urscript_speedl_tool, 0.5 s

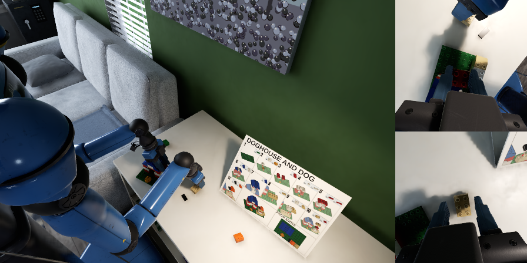R -5 917 577, 21 95 22, 72 0 -69, 47. L -152 862 623, 36 92 -15, -38 0 -93, 31. Base. Camera 978, 0 72 70, 100 0 0

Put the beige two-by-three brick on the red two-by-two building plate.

speedl(in_tool([0.000, 0.000, 0.000, 0.00, 0.00, 0.00]), a=5) # right
rq_move(126) # right
speedl(in_tool([-0.023, 0.085, 0.074, -0.06, 0.04, 0.20]), a=5) # left
rq_move(254) # left
set_base([0.000, 0.000, 0.000])
